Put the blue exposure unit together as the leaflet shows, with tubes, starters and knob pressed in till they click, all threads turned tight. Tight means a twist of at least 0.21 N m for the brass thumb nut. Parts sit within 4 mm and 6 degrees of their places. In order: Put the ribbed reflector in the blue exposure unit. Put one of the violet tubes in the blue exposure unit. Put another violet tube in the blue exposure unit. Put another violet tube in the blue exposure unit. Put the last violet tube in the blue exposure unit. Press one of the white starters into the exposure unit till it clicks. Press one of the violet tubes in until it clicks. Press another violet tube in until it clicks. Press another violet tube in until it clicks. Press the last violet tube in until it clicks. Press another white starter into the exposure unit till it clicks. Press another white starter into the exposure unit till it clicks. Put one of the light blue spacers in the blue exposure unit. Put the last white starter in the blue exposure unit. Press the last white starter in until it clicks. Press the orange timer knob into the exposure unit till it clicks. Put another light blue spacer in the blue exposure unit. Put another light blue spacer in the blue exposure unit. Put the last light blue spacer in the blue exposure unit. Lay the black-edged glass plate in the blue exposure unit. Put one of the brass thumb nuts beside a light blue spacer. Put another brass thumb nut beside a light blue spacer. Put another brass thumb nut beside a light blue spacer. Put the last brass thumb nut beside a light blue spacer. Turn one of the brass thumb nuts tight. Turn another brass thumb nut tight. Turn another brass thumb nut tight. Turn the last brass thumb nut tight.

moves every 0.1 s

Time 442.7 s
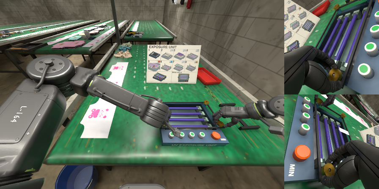C542 R591601315500600500418500557021t513520604i520553606m505554605r492534555l482533550e629556232 L524601314500600500443500418023t513480605i520445606m505445605r492466555l482467550e439536311 E500542

R500499499t503530489i497486494m499486493l501500498 Lt502481495i498507497
Rt501520494i498490496m499490496l501500498 Lt502480494i499509497m499510496r500500497
R500499499500504500500t501518494r500500498l501501498 L499499499500504500500t501480493m499511496l501500498
R500498499500512499500t501521493i499488496m500489495r500500498 L499499499500512500500i499509497r500500498
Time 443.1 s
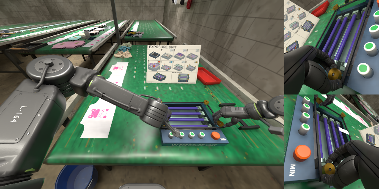C542 R591601315500600499419500559019t513522604i520553605m505554605r492534552l483533547e629556232 L524601314500600500441500419020t513478604i520445605m505445605r492466552l483467547e438536311 E500542

R501498499500519499500t501524491i498487495m500488494r500500498l500500498 L499499499500519500500r500500498l500500498
R500498499501523499500t502526490i498485494m500486493r500500498l500500498 L499499499500523500500r500500498l500500498e485499498
R501498499501525500500r500500498 L500499499500525500500
R501498499501525500500i497486495r500500498l500500498 L500499498500525500500t500481494i499510497r500500498l500500498
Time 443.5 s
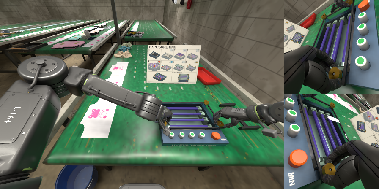C542 R592601314500600499437501578018t511522604i521552605m506555605r492534550l482534545e628556227 L524601315499600500422500438019t515477604i520444605m504447605r492467550l482467545e434537310 E500542

R501498499501524500500t505526490i497487495r500501498 L500498498500524499500t499479492i499512496m500510495r500500498
R501498500501522500500e498501493 L500498498500521499500t498476491i498514495m500511495
R501498500501519500500 L500498498500518500500t498473489i498515494m500512494r500499499l500499499
R501498499500515500500 L500498497500514500500i498516495
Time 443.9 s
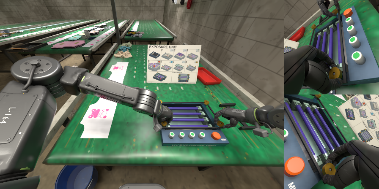C542 R592601314500600500458500591018t510522604i521552605m506555605r492535548l482533544e628555224 L524601315500600500409500458018t515477604i519444605m504448604r492466548l482466544e431537309 E500542

R501498499500512500500t507526490m498484493r499501499l500501499 L500499497500511500500r500499499
R501498499500510500500 L500498498500510500500l500499499e499497499
R501498499501509500500 L500498497500510500500
R501498499501509499500 L500498497500509500500t497474490m501511495r499499499
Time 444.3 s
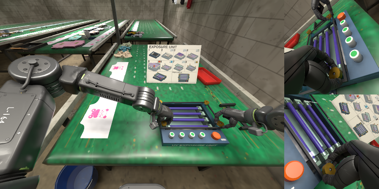C542 R592601314500600500467500594018t511523604i521552605m505555605r491535547l482534543e628555223 L524601315500600500405500468018t515476604i520444605m504448604r492466548l482465543e430536309 E500542

R501498499501508499500 L500499497500508500500
R501498499500507500500 L500499497500506500500
R501498499500505500500 L500499497500505500500t496474489r500499500
R501498499500504500500 L500499497500504500500
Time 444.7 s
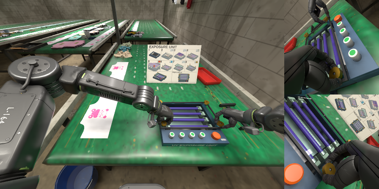C542 R592601314500600500475500597018t511523604i521552605m505555605r491535547l482534543e628555223 L524601315500600500403500475018t515476604i520444605m504448604r491465547l482465543e430536309 E500542

R501498499500504500500t508526490r500501500l500501500 L500499497500504500500
R501498499501504499500
R501498499501504499500 L500499497500504500500t496474489
R501498499500504500500 L500499496500504500500
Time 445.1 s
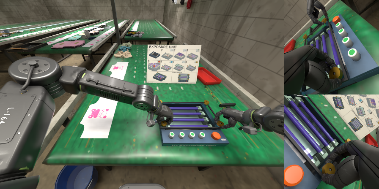C542 R592601314500600500479500598018t513523604i521552605m505555605r491536547l481535543e628555223 L524601315500600500402500479018t513476604i520444605m504448604r492464547l482465543e429537309 E500542

R501498499500505500500 L500499496500505500500
R501498499500505500500 L500499497500505500500
R501498499500505500500 L500499497500505500500
R501498499500505500500 L500499496500505500500
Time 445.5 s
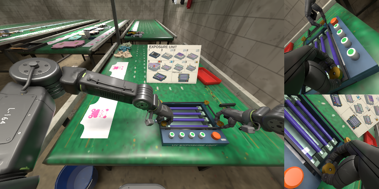C542 R592601314500600500483500599018t513523604i521552605m505555605r491536547l481535543e628555223 L524601315500600500401500483018t513476604i520444605m504448605r492464547l482465543e429537309 E500542

R501498499500505499500 L500499496500505500500
R501498499501505499500 L500499496499505500500
R501498498501505500500 L500499496499505500500t496474489e501500500
R501498498501505500500 L500499496500505500500e501500500
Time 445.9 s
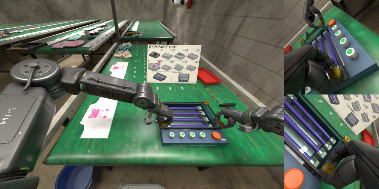C542 R591601314500600500488500599018t513523604i521552605m505555605r491536547l481535543e628555223 L524601315500600500401500489018t512476604i520444605m504448605r492464547l482465543e429538309 E500542

R501498499500505500500 L500499496500505501500
R501498499500506500500 L500499496500505501500
R501498499500506500500 L500499496500506500500
R501498499500506500500 L500499496500506500500
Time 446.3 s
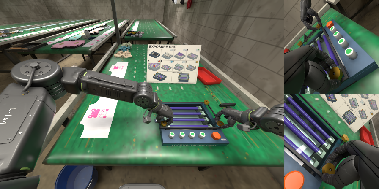C542 R591601314500600500494500600018t513523604i521552605m505555605r491536547l481535543e628555224 L524601315500600500400500494018t511476604i520444605m504448605r492464547l482465543e429538309 E500542

R501498498500505499500 L500499496500506500500
R501498498501505499500 L500499496500505500500
R501498498501505499500 L500499496500505500500
R501498498501505500500 L500499496500505501500
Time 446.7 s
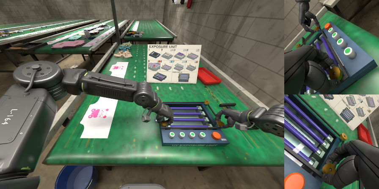C542 R591601314500600500499500600018t513523604i521552605m505555605r491536547l481535543e628555224 L524601315501600500400501499018t511476604i520444605m504448605r492464547l482465543e429540309 E500542

R501498499500505500500 L500499496500505501500
R501498499500506500500 L500499496500506501500
R501498499500506500500 L500499496499506500500
R501498498500506500500 L500499496499506500500
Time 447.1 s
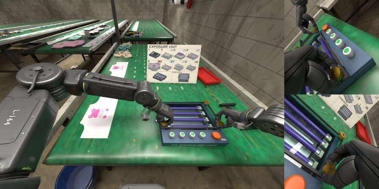C542 R591601314500600500504500600018t513523604i521551605m505555605r491536547l481535543e628555225 L524601315500600500400500504018t511476604i520444605m504448604r492464547l482465543e429541309 E500542

R501498498500505500500 L500499496500505500500
R502498498500505499500 L500499496500505500500
R502498498500507499500 L500499496500507501500
R501498498501510500500 L499499496500510501500
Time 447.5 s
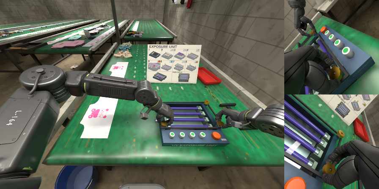C542 R591601314500600499510501599018t513523604i521551605m505555605r491536547l481535543e628555226 L524601315500600500401500510018t512476604i520444606m504448604r492464547l482465543e429543310 E500542

R501498498501511500500 L500499496500511500500
R501498498500509500500 L499499496500509500500
R501498498500507499500 L499499496500507500500
R502498498500506500500 L499499495500506501500
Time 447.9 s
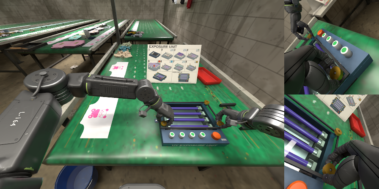C542 R591601314500600500519500598018t512523604i521551605m505555606r491536547l481535543e628555227 L524601315501600501402501519017t509475603i520443606m504449604r492464547l482465543e429546310 E500542

R502498498500506500500 L499499495499506501500t500476491i498517494m500509496
R501498498500506500500 L498498494499506501500t507482494i498517494m500509496
R501498498500506499500 L498498494500506501500t509482494
R501498498501506499500t508526489m499483492 L498499494500506501500
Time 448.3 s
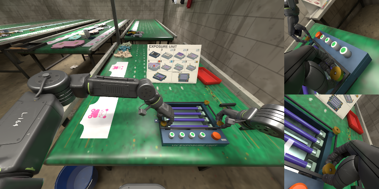C542 R591601314500600499525501597018t512523604i521551605m506555606r491536547l481535543e628555228 L525601315500600500403500525012t504472602i519444605m505451604r492464547l482465543e430547310 E500542

R501498498501505499500 L498499494500505500500t509481493i498518493
R501498498500505500500 L498499494500505500500
R499498498500500500500 L499499498500500500500t510480492
hold
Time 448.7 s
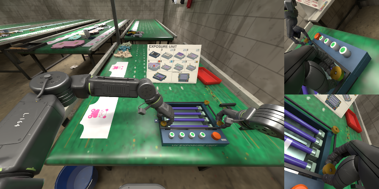C542 R591601314500600500528500596018t512522604i521551605m506555605r491536547l481535543e628555229 L525601315501600501404501528012t505472603i519445605m505451604r492464547l482465543e430548310 E500542

Rt509526489
Lt509479492m500505497
hold
L498499496t510479491
L497499494500502501500
L496499491499505501500
L496499490499508501500t511479492
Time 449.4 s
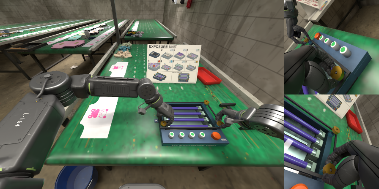C542 R591601314500600500526500597018t513523604i521551605m506555605r491536547l481535543e628555229 L524601315501600501404500529012t507472602i519444605m505452604r492464547l482465543e430549310 E500542

L497498490499509501500
L497498491499509501500t508477490i499514495m500508495
Rt509527489i497489496 L497498491499510501500
L497498491499510501500
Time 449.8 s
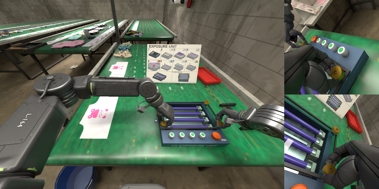C542 R591601314500600500526500597018t513522604i521550604m506555605r491536547l481535543e628555228 L524601315500600500407500538012t507472603i518443605m505452604r492464547l482465543e431550310 E500542

L497498490499510501500
L497498490499511500500
L496498490500513500500
L496498490500511501500
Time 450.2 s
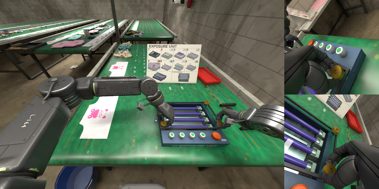C542 R590601314500600500526500597018t514522604i520550605m506555605r491536547l481535543e628555228 L524601315501600501412500548013t508472603i518442605m505452603r492464547l482465543e432553310 E500542

L496498490499508501500
L496498490499506501500
L496498490499505501500
L495498490499504501500t509478491i500518495m500509496
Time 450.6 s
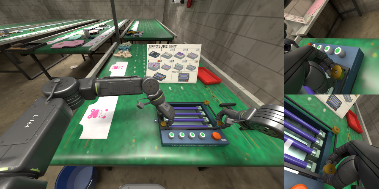C542 R590601314500600500526500597018t514522604i520551605m506555605r491536547l481535543e628555228 L524601314501600501416500554007t505468601i518443605m505454603r492464547l482465543e433554311 E500542

L495498490499504501500
hold
L494498490t510479491i499519494m499509495
Le501497500
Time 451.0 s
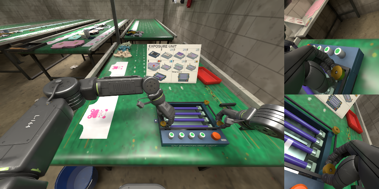C542 R590601314500600500526500597018t514522604i520551605m506555605r491536547l481535543e627555228 L524601314501600500417501556005t505467601i520444606m505455603r492464547l482465543e434554311 E500542

hold
Lt511478491i497519494m500509495
hold
Lt512479491i497518494m501508495
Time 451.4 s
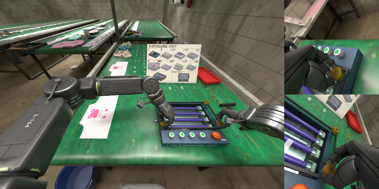C542 R590601314500600500526500597018t514522604i520551605m506555605r491536547l481535543e628555228 L524601314501600500417501556004t503467601i520445606m503455604r492464547l482465543e434553311 E500542

L495498492t511492498i498509497m501500499r500500501l501501502
Lt510509502i499497499m501488501r500501503l501502506
L494497491t509518503i500492499m501481502r500502507l500501504
Lt510519502i500491499m501479501l500501503
Lt512516502m502485501l500500501
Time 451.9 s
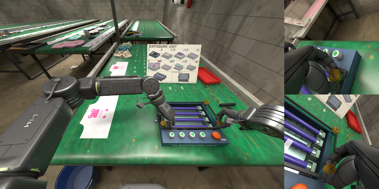C542 R591601314500600500526500597018t514523604i520551605m506555605r491536547l481535543e628555228 L524600313500600500418500557026t508479604i520440605m504443605r492466552l482467547e434553311 E500542

Lt504507500i500497500m501495500r500500502l500500501
Rt507525490m498481491 L500500500t500501500m500501500l500500501
L499500499500495500500t498497500i500501500r500500501l500500501
L499500499500481500500m500502500l500500501
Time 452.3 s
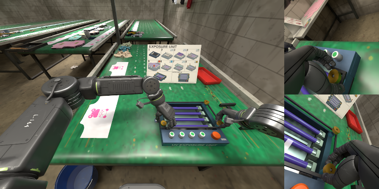C542 R591601315500600500526500597018t514523604i520551605m504556606r491536547l481535543e628555229 L524600313500600499417500556040t514488604i520435605m505435605r492466555l482467548e434553312 E500542

L499499499501468500500l500500501
L499499498501460500500e483470494
L499498498500457500500l501500501
L499498498500456499500
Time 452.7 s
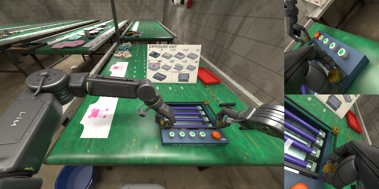C542 R591601315500600500526500597017t514523604i521552605m502555605r491536547l481535543e628555229 L524600314499600500401499517038t513486605i520436605m505436605r492466555l482467549e429544310 E500542

L499499498500456499500
L499499498500456499500
L500499498500456499500
L500498499500456499500
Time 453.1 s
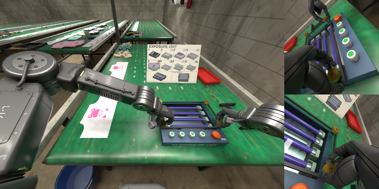C542 R591601315500600500526500597017t514523604i521552605m502555605r491536547l481535543e628555230 L524600314499600500404499472038t513486605i520436605m505436605r492466555l482467550e431532308 E500542

Rt505525490i497487495m502484492 L500498499500455499500
L500498500501455499500
L500499499501460499500
L500499499501474499500
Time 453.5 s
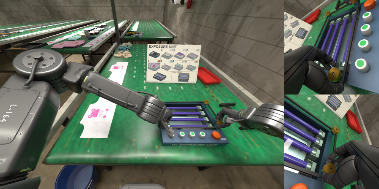C542 R591601315500600500526500596017t514523604i521552605m502555605r491536547l481535543e628555230 L524600314500600500435500424038t513486605i520436605m505436605r492466555l482467550e437532309 E500542

L499499499
hold
Rt504525490m502483492
hold
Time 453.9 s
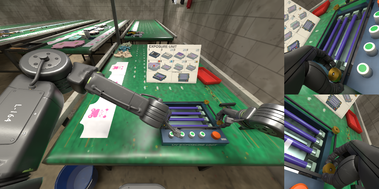C542 R591601315500600500526500596017t514523604i521552605m503555605r491536547l481535543e628555230 L524600314500600500443500418038t513486605i520436605m505436605r492466555l482467550e439532309 E500542

Lt500498500i500501500m500502500
Lt500495500i500504500m500505500
hold
Lt500495500i500504500m500505500
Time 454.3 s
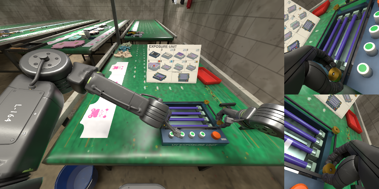C542 R591601315500600500526500596018t514523604i521551605m505556605r491536547l481535543e628555230 L524600314500600500443500418031t513483605i520439605m505440605r492466555l482467550e439532309 E500542

Lt500496500i500504500m500505500
Lt499496500i500504500m500505500
Lt499496500i500504500m500500499
Lt500495500i500499500m500499499
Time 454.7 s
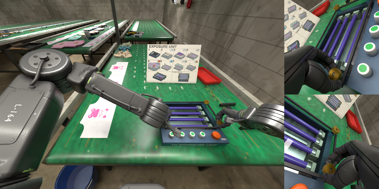C542 R591601315500600500526500596018t514523604i521551605m505556605r491536547l481535543e628555229 L524600314500600500443500418024t512478605i520442605m505442605r492466555l482467550e439532309 E500542

Lt500498500i500499500
Lt501492498i499505499m500507499
Lt502482493i499512497m499513496r500500498l500500498
Lt503473488i498517495m499517494
Li498515495r500500497
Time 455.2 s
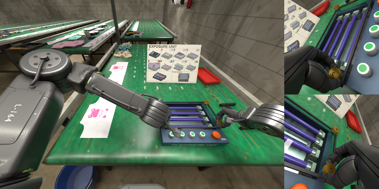C542 R591601315500600500526500596018t514523604i521551605m505556605r491536547l481535543e628555229 L524600314500600500443500418020t512475604i520443605m505443605r492466554l482467548e439532309 E500542

L499500498500506500500t504473489i498515495l501500498
L499500498500514500500r500500498
L499500498500521500500r500500498l501500498e486500499
L500500498500524500500r500500498l500500498
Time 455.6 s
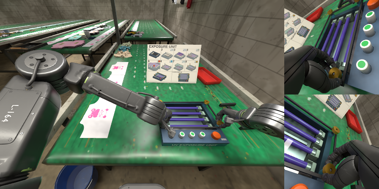C542 R591601315500600500526500596018t513523604i521551605m505555605r491536547l481535543e628555229 L524600314500600500431500428019t514475604i520443605m504445605r492466551l483467546e437533309 E500542

L500500498500525500500
L500500497500525500500t500473489r500500498l500500498
L500500498500524500500
L500500497500521500500
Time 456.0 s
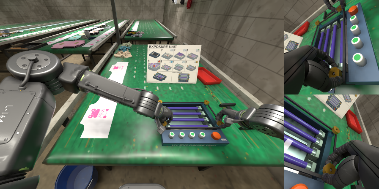C542 R591601315500600500526500596018t513523604i521551605m505556605r491536547l481535543e629555229 L524601314499600500415500447017t517474604i521444605m503445605r492466549l482467544e433533308 E500542

L500500497500516499500t496474489i497515495r500499498l500499499
L501500497500510499500
Rt504526490 L501500496500507500500t493475489m502512495e500499500
R499499498500500500500 L499499498500499500500
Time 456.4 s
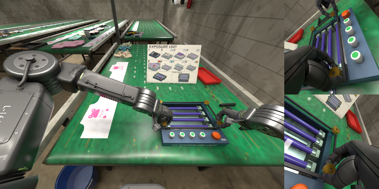C542 R591601315500600500526500596018t513523604i521551605m505555605r491536547l481535543e629555229 L524601314500600500409500460017t519474604i520443605m503446604r492466548l482466543e431533308 E500542

Lt491475488r499499499l500499499
hold
Lt490475488m501511495
hold
R500499498t503518494i498491497m500487495 Lt493482493i498511497m501508497r500499500
R501498498t501506499i499497499m500496499 L501499497t498494498i499503499m501502499r500499500
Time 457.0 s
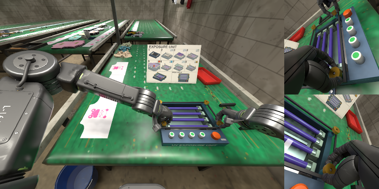C542 R591601315500600500526500597018t513523604i521551605m505556605r491536547l481535543e628555229 L523601314500600500410500457018t517475604i520443605m503446605r491465547l482465542e431533308 E500542

R502497497t500499500i500501500m500501500 L503499497t501500500i500499500m500499500r500501500
Rt500499500i500501500m500501500 Lt501501500i500499500r500501500
Rt500498500i500502500m500501500 Lt500501500i500498500m500498500
Rt500498500m500501500 Lt501501500i500497500m500498500
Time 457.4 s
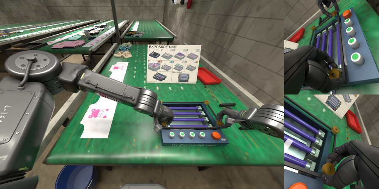C542 R592601314500600500526500597023t513521604i522555606m505558606r491536547l481535543e628555229 L524601314500600500410500457023t518478604i520442605m503444605r491465547l482465542e432533308 E500542

Rt500494500i499507499m500505499r500500501l500500501 Lt500506500i500494500m500494500r500500501l500500501
Rt500494500i499510499m500508499r500498503l500498502 Lt497509500m501493500r500499504l500502504
R499496500i499510499m500506499r500497504l501498505 L499497500t495508500m502494500r500500504l500501503
R499484501i499505500m500502500r500499505l501499503 L499486501t496504500r500501503l501501505
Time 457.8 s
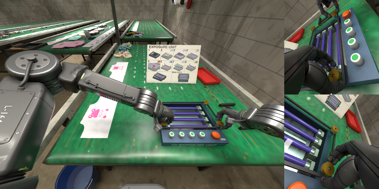C542 R592600315500600500526500596037t513515604i521564605m505565605r491534550l481534545e628555229 L524600314500600500410500457036t516485604i520436605m504437605r491465550l482466545e432533309 E500542

R499472505500498500500i499500500 L499473505500498500500t497501500r500502503
R499466513500491500500r500499502l500500501 L499466519500493500500r500501503l501501503
R499469523500482500500r500500502l500500501 L499467534500486500500t499499500r500501503l500501502
R499478531500473500500 L500477550500478500500r500500502l500500501
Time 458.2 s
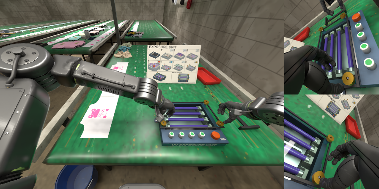C542 R592591319500600499518501598037t513514604i520565605m505564605r491533553l482534547e629554233 L524591320500600500413500451038t513486604i520436605m505436605r492467554l482467549e431528307 E500542

R500488536501467500500r500500502l500500501 L500489560500472500500l500500501e515496501
R500495537501464500500l500500501 L500498566501468500500r500499501e521500503
R500498537501463500500r500500501l500500501 L499505563501469499500e524504505
R500498537501462500500 L499515546502478499500
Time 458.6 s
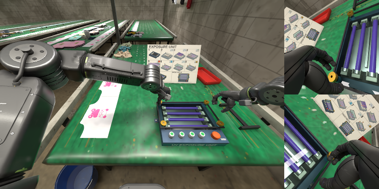C542 R592588331500600499477501597037t513514604i520564605m505564605r491534555l482534549e628554242 L524589341500600499434499425037t513485604i520436605m505436605r492466555l482467550e437528308 E500542

R499499537501462500500 L499522527
R499501537501463500500 L499519511501496500500
R499506534502466500500
R499515526502476500500
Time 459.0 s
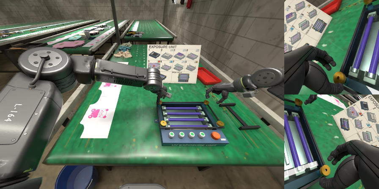C542 R592589344500600499438501579037t513514604i520564605m505564605r491534555l482534549e626554256 L524595348500600500442500418037t513485604i520436605m505436605r492466555l482467550e440531309 E500542

R499522516501486499500 L499500499
R500517507501495499500
R500509502
hold
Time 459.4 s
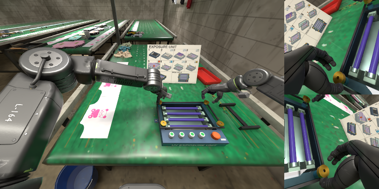C542 R592595348500600500429500571037t513514604i520564605m505564605r491534555l482534549e625555261 L524595348500600500442500418037t513485604i520436605m505436605r492466555l482467550e440531309 E500542

hold
hold
hold
R499501499m500499500l501499501 L499501499
R498509499500499500500t500501501i500499501 L498510500500499500500t500499500
